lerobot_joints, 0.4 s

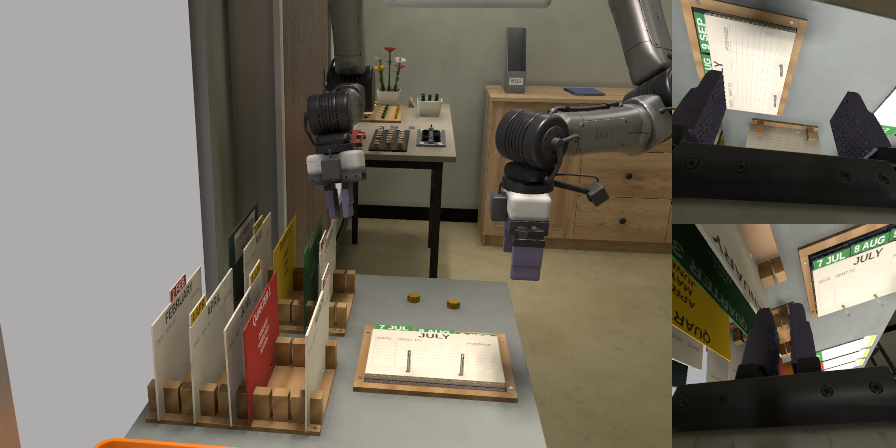R joints -31 -2 1 128 7 -83 5, 238 -210 201, 23 13 -96, 11 98 16, 13. L joints 33 16 -56 86 35 -93 -40, 472 69 216, 0 0 -100, 100 -3 0, 94. Torso joints 601. Camera 1449 -102 593, -94 -9 -32, -10 100 0
{"right_j1.pos": -31.5, "right_j2.pos": -2.4, "right_j3.pos": 1.3, "right_j4.pos": 127.8, "right_j5.pos": 7.0, "right_j6.pos": -83.1, "right_j7.pos": 4.9, "right_grip.pos": 14, "left_j1.pos": 32.7, "left_j2.pos": 15.8, "left_j3.pos": -56.2, "left_j4.pos": 85.6, "left_j5.pos": 35.4, "left_j6.pos": -92.8, "left_j7.pos": -40.5, "left_grip.pos": 100, "t1.pos": 600.9}

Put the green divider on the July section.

{"right_j1.pos": -26.4, "right_j2.pos": 4.1, "right_j3.pos": 1.9, "right_j4.pos": 126.3, "right_j5.pos": 4.9, "right_j6.pos": -99.5, "right_j7.pos": 2.8, "right_grip.pos": 14, "left_j1.pos": 32.7, "left_j2.pos": 15.8, "left_j3.pos": -56.2, "left_j4.pos": 85.7, "left_j5.pos": 35.4, "left_j6.pos": -92.9, "left_j7.pos": -40.5, "left_grip.pos": 100, "t1.pos": 600.8}
